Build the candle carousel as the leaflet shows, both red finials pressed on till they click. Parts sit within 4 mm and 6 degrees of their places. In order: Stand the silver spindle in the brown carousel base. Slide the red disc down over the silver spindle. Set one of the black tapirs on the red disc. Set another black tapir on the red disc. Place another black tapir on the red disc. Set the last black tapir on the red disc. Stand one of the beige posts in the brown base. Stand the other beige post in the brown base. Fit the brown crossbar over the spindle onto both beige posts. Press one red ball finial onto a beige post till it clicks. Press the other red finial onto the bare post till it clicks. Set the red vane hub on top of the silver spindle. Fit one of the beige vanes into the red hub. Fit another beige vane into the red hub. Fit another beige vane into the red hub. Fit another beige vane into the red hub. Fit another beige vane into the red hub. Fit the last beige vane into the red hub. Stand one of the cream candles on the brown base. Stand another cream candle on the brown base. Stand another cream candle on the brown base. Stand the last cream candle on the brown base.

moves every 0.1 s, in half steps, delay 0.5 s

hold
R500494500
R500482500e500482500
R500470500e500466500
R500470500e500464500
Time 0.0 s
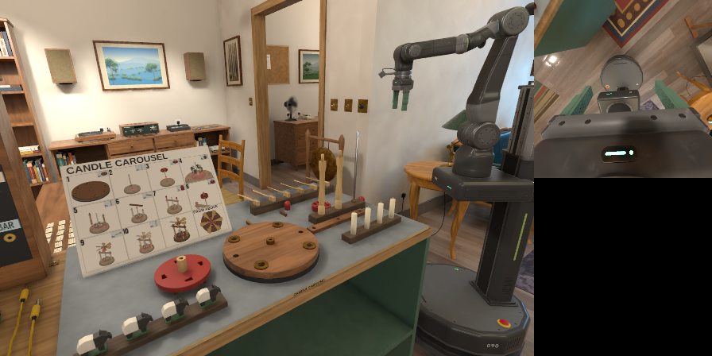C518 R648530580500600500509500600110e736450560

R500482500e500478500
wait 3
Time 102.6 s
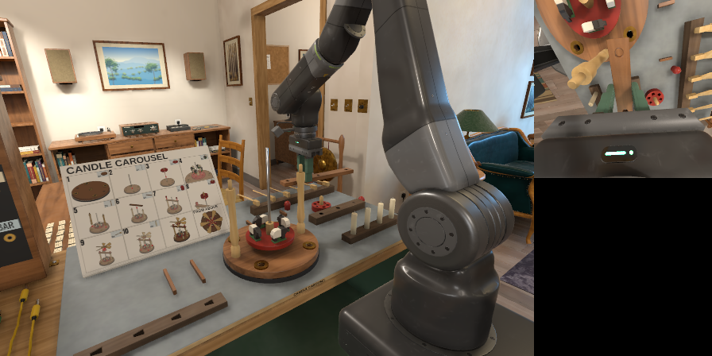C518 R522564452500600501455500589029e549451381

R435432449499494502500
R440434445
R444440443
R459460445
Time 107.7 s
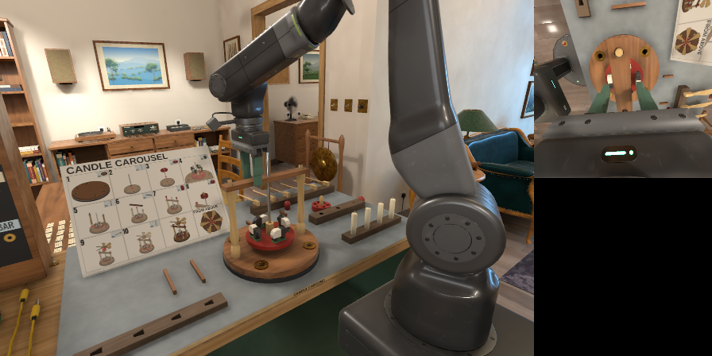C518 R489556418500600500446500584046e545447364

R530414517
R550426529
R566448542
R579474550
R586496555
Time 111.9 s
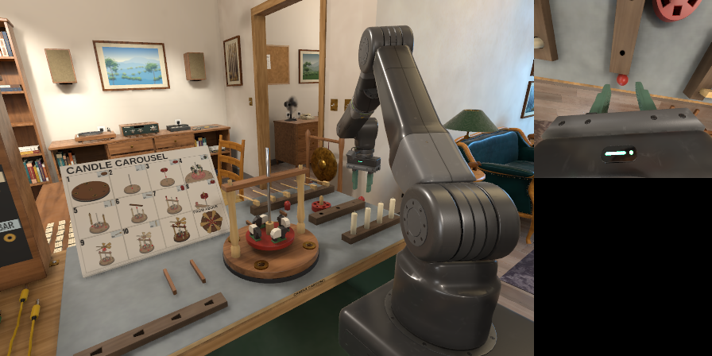C518 R586596502500600500426500567043e570481430

R499540497
R499532497
R499520497
R499510497
hold
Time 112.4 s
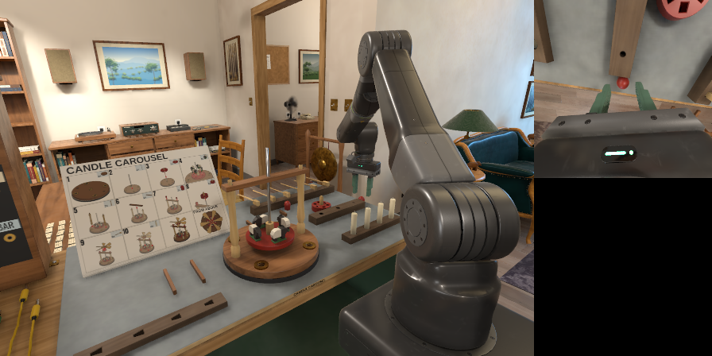C518 R587603502500600500426500567043e570484433

hold
R499496497500500500460
R499498497500500500460
R499498497500500500460
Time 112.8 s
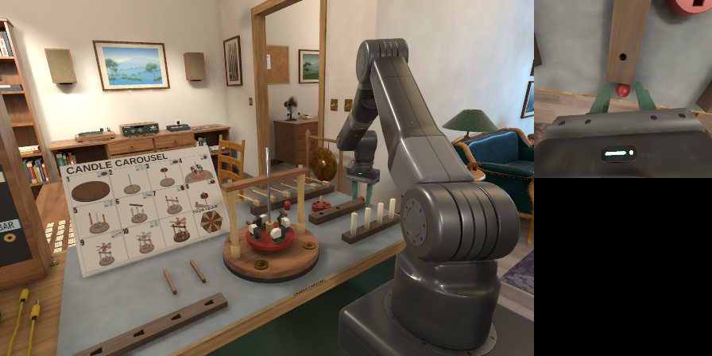C518 R587608502500600500426500567043e570487435

R499498497500500500463
hold
hold
R499494497
R499476497
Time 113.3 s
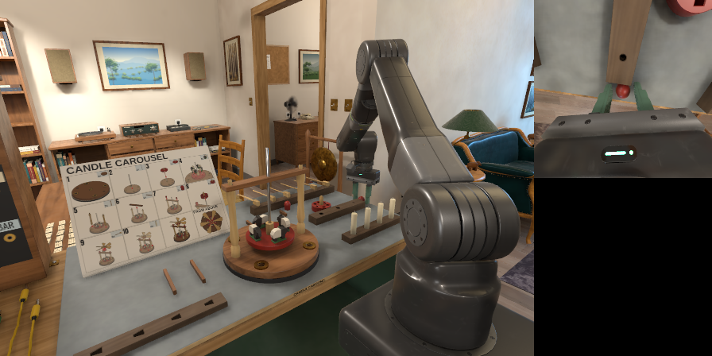C518 R587608502500600500426500567025e570487435

R499454494
R492432483
R483418468500502500500
R472418447500504500500
R464428434500506500500
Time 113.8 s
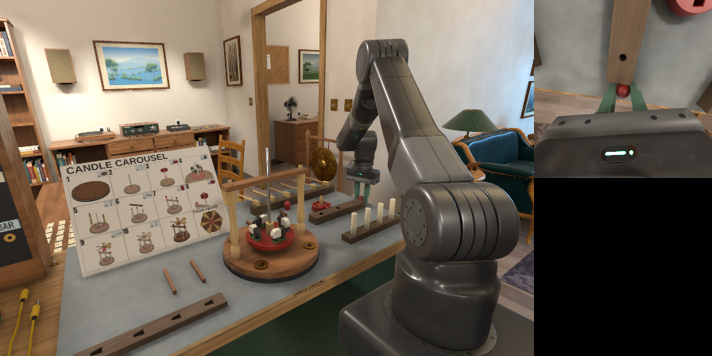C518 R587606502500600500426500567024e570486434

R456440424500508500500
R453448421499512502500
R448454417499514502500
R447460416498514499500
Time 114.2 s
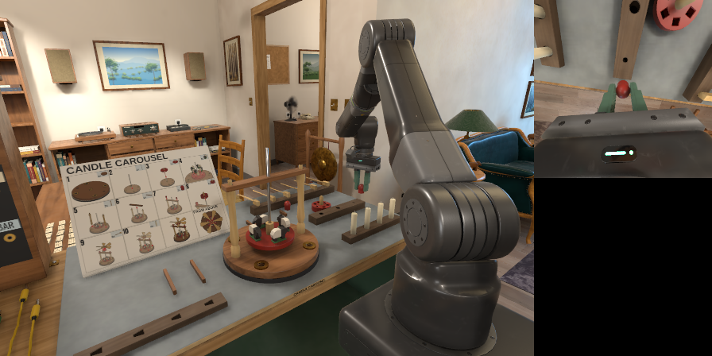C518 R583590496500600501427500568024e569474424

R445462415498518499500
R444464417499520502500
R441466418499522502500
R438466418500524500500
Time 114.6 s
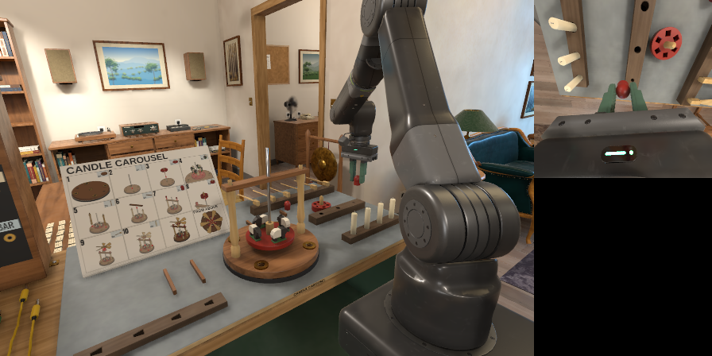C518 R573579479500600501433499574024e564461407

R437468420500526500500
R436468422499528502500
R434468425499528502500
R430468427500526500500
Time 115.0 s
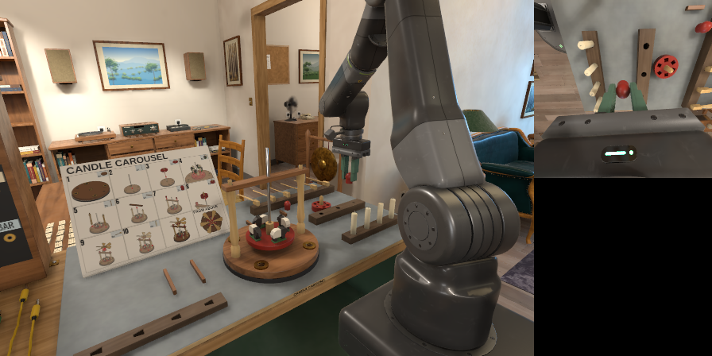C518 R560571461500600500445500583024e560452390

R427468428498524499500
R426468430497524501500
R425468436499522502500
R423468439499518502500
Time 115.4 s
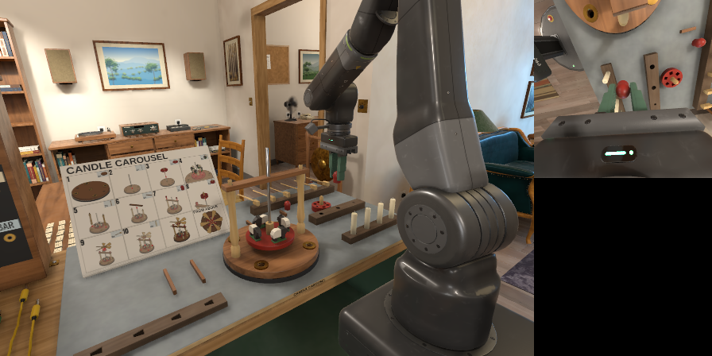C518 R546564444500600501463499593024e559447373

R418466443499516502500
R413468447499514502500
R410470452499512502500
R407470460499510502500
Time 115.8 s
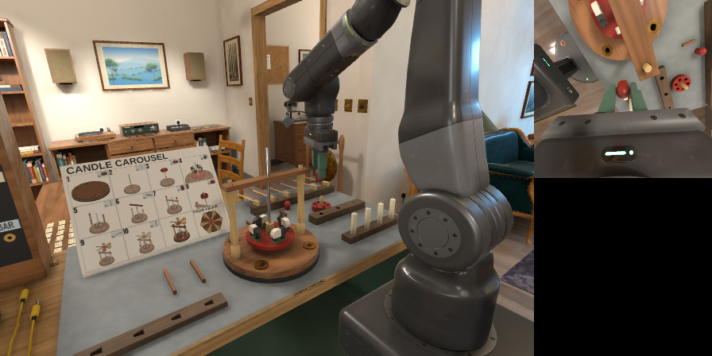C518 R530557429501600501481499598024e561444361

R404474468
R399478476500504500500
R396486484
R400494489499500502500
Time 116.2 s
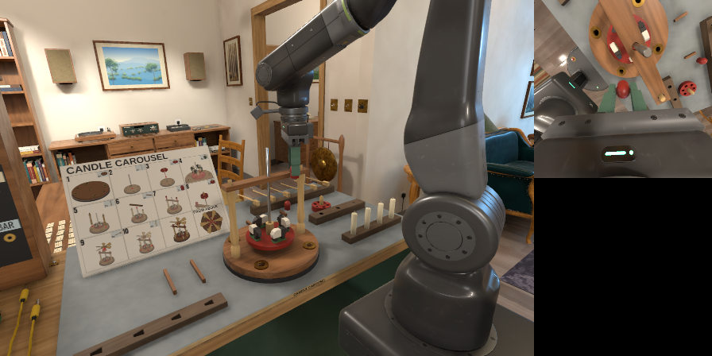C518 R511550417500600501492499600024e561444355

R422500488
R446504487
R473502490
hold
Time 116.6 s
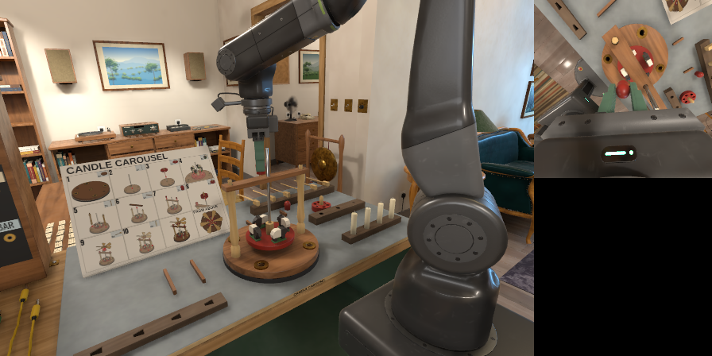C518 R489545411501600501496499600024e552445358

hold
R503500502
hold
R503502502
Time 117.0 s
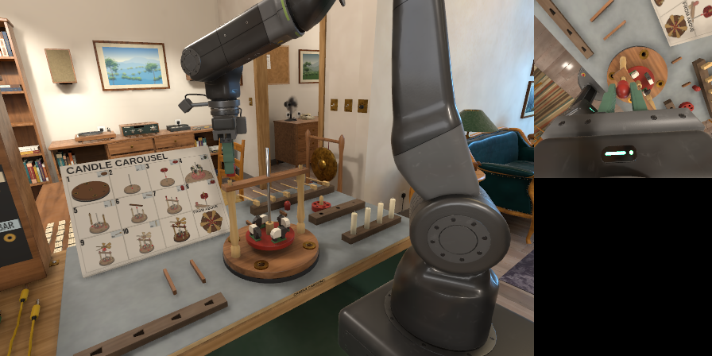C518 R476546409500600500495500600024e544447360

R505506503
R505510503
R503510502
R502510501
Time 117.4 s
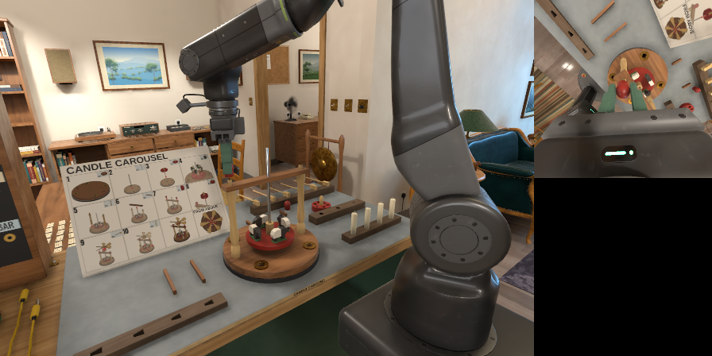C518 R476546409500600500495500600024e544447360

R503512499
R503516499
R503518499
R503520499
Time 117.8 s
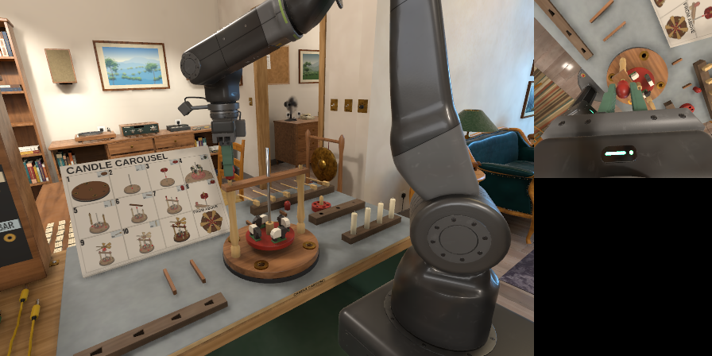C518 R477548410500600500495500600024e543447361

R503522499
hold
R502522501
hold
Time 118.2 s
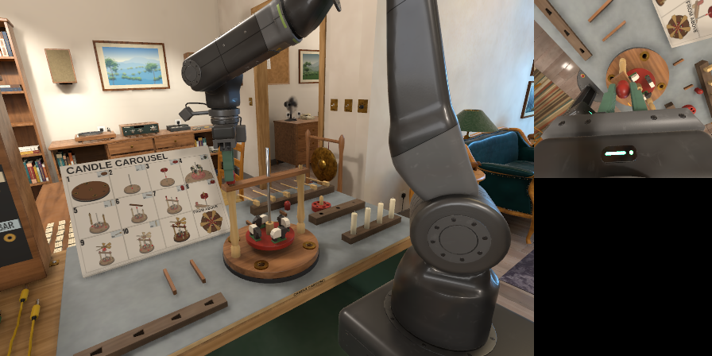C518 R476551410500600500495500600024e542448361

hold
R503512499
R502502501
R503496502
R502490501
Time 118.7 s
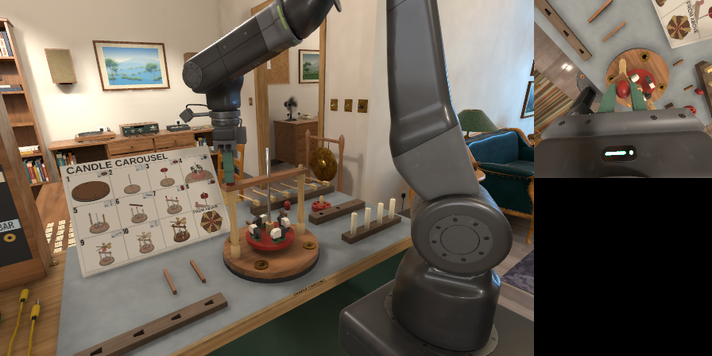C518 R477551410499600501495499600024e541448361

hold
hold
hold
hold
hold
